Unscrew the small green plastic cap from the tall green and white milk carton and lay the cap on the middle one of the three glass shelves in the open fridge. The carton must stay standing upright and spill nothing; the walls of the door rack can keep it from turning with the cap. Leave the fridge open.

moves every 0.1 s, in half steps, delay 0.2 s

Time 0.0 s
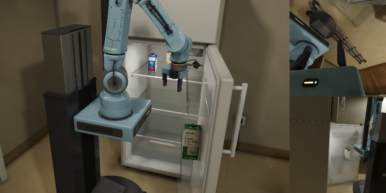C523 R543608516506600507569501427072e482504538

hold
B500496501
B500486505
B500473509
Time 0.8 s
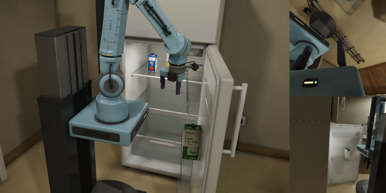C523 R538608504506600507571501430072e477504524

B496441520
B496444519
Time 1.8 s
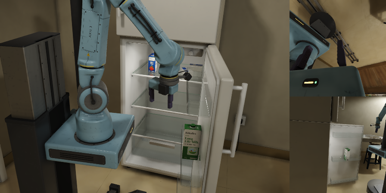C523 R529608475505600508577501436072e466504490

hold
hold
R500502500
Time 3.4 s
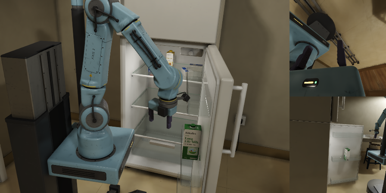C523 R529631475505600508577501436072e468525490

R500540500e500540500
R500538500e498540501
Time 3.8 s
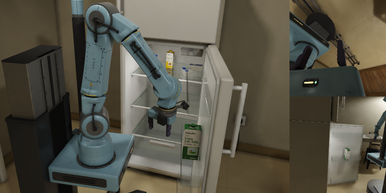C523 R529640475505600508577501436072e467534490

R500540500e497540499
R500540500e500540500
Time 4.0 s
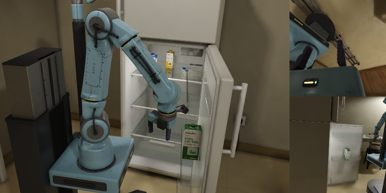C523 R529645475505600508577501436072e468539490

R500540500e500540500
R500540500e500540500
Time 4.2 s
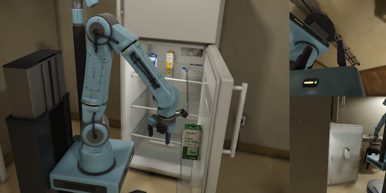C523 R529649475505600508577501436072e467543490

R500538500e497540499
R500540500e498540501
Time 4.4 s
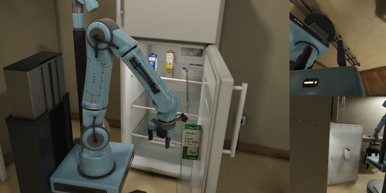C523 R529654475505600508577501436072e467548490

R500540500e500542500
R500542500e502542499
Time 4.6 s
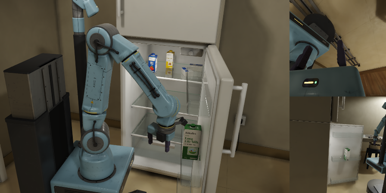C523 R529658475505600508577501436072e467552490

R499540498e500540500
R500540500e498540501
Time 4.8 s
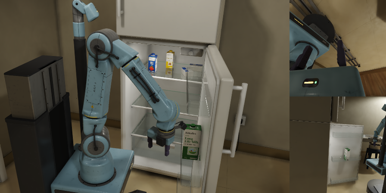C523 R529662475505600508577501436072e467557490

R501540502e498542501
R500542500e500544500
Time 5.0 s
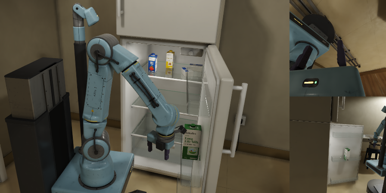C523 R529667475505600508577501436072e467561490

R500542500e499542498
R500536500e496540500
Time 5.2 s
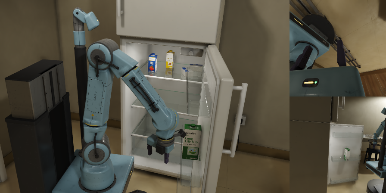C523 R529671475505600508577501436072e467566490

R499528498e488540498
R500520500e491530499
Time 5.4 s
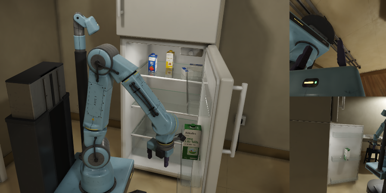C523 R529676475505600508577501436072e467570490

R500512500e497514499
R501506502
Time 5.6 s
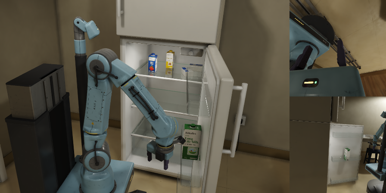C523 R528678475505600508577501436072e466574490

hold
hold
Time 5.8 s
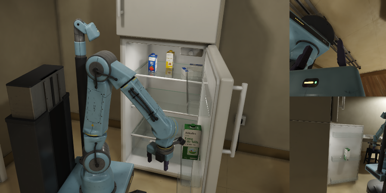C523 R529678475505600508577501436072e466574490

hold
R512514528501506497500
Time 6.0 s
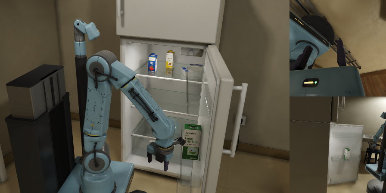C523 R529678475505600508577501436072e466574490

R526528556503512497500
R538540584506518493500
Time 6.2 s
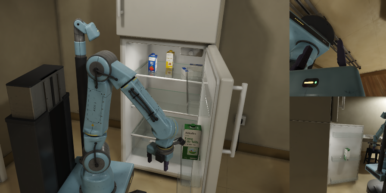C523 R530680478506599508576500435072e467574490

R547546600506522489500
R550546611507524486500
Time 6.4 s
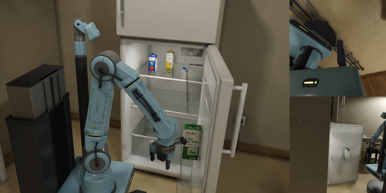C523 R533684486509599510572500430072e472575492

R546542613510524483500
R546538618510524476500
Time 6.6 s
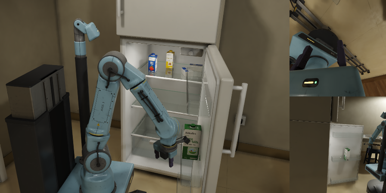C523 R539689499515598511565499424072e478576496

R544532618509526470500
R531518598508522468500
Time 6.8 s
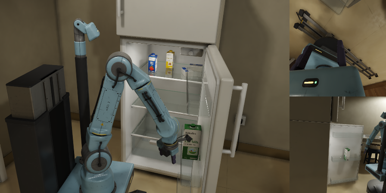C523 R544694512524596513557497418072e483578501

R519504576507518471500
R516496569507516471497
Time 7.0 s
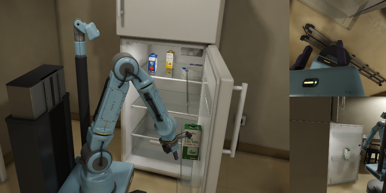C523 R547697523536592513549493413072e487579504

R513484573507518465500
R506470569508522457495
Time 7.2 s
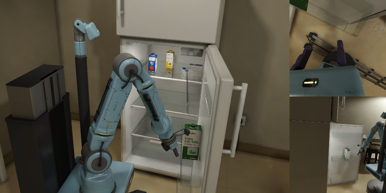C523 R549696531546588513542491410072e489580504

R497456569508524453500
R492446558511524454496
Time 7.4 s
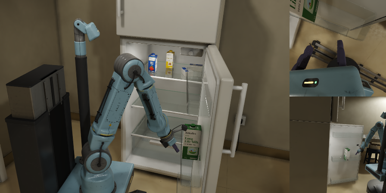C523 R549694538560579511533488406067e489580507

R489438550511528459500
R490434548510534463497
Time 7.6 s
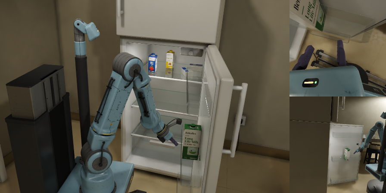C523 R548688545573568507522487403063e486580511

R493438551509538470500
R499448548508542479496
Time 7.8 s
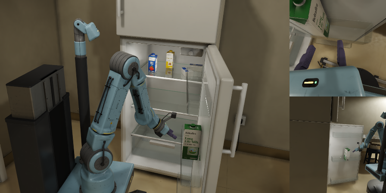C523 R547680550582557500507490401060e483580515

R506458550507546486500
R514466553508550492496
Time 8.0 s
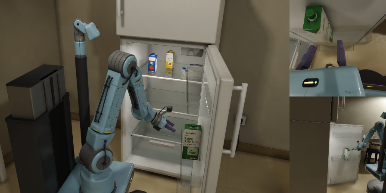C523 R546675555586550489491493401056e482581519

R520480552506550498500
R524488551505552502495
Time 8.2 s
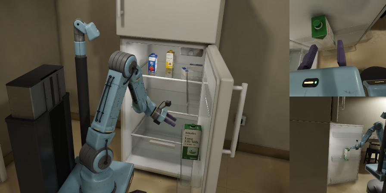C523 R548671561584548474472497404052e483583525

R528496551506552504500
R531502548506550504495
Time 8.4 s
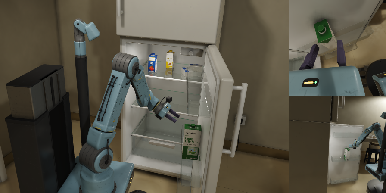C523 R550669567577549459454498411047e487587533

R530508539506544504500
R529508531506540504496
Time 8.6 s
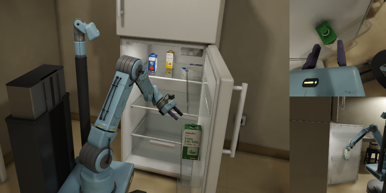C523 R554670572567551446438499422042e491593540

R524506516503532503500
R521506504501522502500
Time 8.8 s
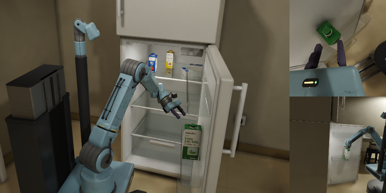C523 R557670575557554438427500432038e494598546

R512504497500512500500
hold
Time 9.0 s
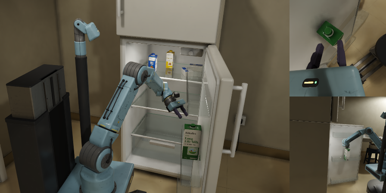C523 R559671576551554433421499439038e496601549

R500500500
hold
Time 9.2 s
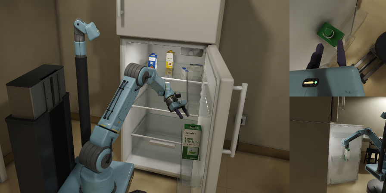C523 R559671576549554432419500441038e497602550

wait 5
R509506492
R522514484503502501500
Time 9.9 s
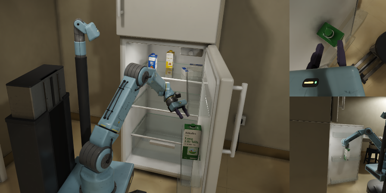C523 R559671576550554432420500441038e496602550

R531522476505504502500
R535524470
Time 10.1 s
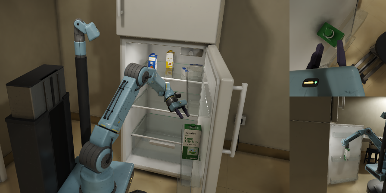C523 R561672575550554432419500441038e498603549

R533524471503502503500
R528520475506504504500
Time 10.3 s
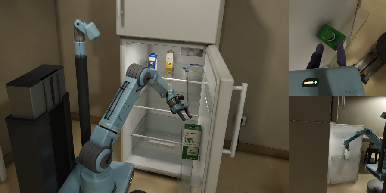C523 R565675572548556433419500442038e501603548

R523514484
R518510492502500499462
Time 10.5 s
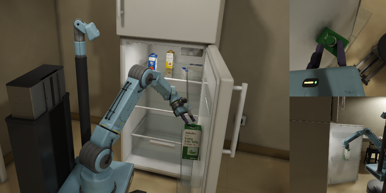C523 R568677569547558433418500443038e503604547

R510506498
R504500498500500500500
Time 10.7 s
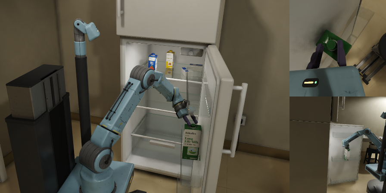C523 R571679567546559433418500443038e504605546

hold
hold
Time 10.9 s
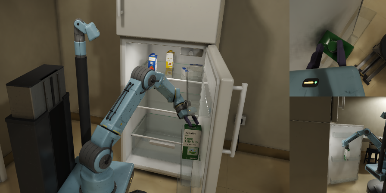C523 R571679567546559434418501443038e505605546

hold
hold
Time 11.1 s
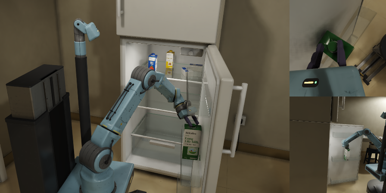C523 R571679567546559433418500443028e505605546

hold
hold
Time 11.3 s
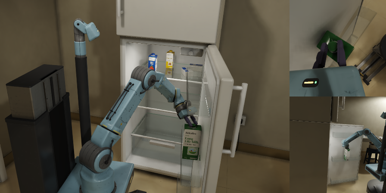C523 R571679567546559433418500443026e505605546

hold
R500500500500492500500
R502500499500482500500
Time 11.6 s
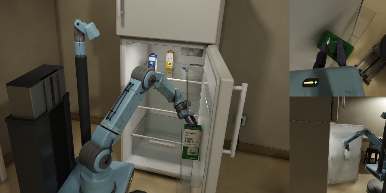C523 R571679567546559434418501443026e505605546

R504500498500472500500
R504500498498464501500
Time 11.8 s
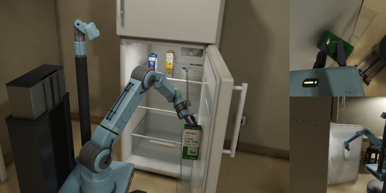C523 R572679567549559435420501440026e504603545

R506500498498456501500
R507500497500448500500
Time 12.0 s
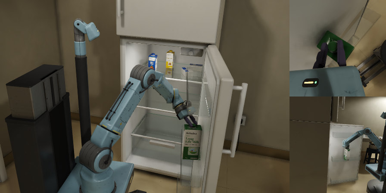C523 R572679567556558441427501431026e503601542

R506500499500446500500e491466447
R504500500500446500500
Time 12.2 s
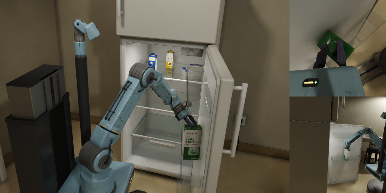C523 R573679567565558451440500420026e502597538

R505500502498446501500
R505500502498446501500
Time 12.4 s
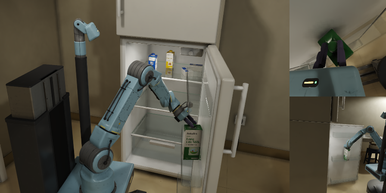C523 R574679567573558465457501410026e501594532

R507502501500446500500
R505502502500448500500
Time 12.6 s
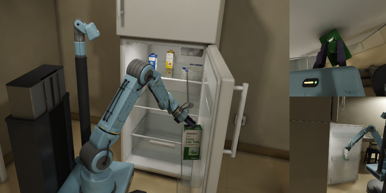C523 R574679567579558481476500403026e500591527

R505502502500448500500
R506502504500450500500
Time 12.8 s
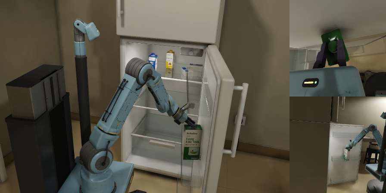C523 R575679567581558497496500400026e499589522

R506502504498450501500
R504502505498450501500
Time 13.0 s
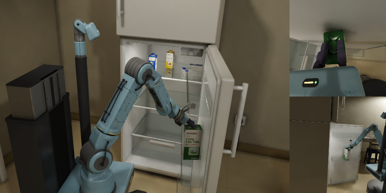C523 R575679568580558512515500401026e500587517

R504504505500452500500
R505504507500452500500
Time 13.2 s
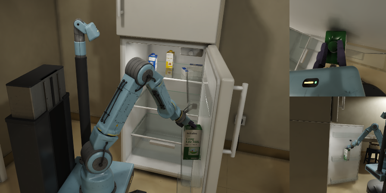C523 R576679568576559527533500406026e502587511

R504506505498456501500e545518427
R502506506498462501500
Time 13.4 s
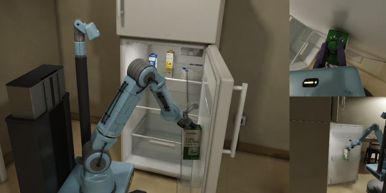C523 R576678569570559540550500413026e505588504

R503506503500476500512e537520445
R503506501500490500500
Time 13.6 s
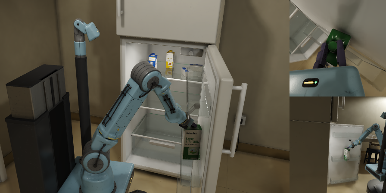C523 R576678569563559551563500422026e510590496

R503504501
hold
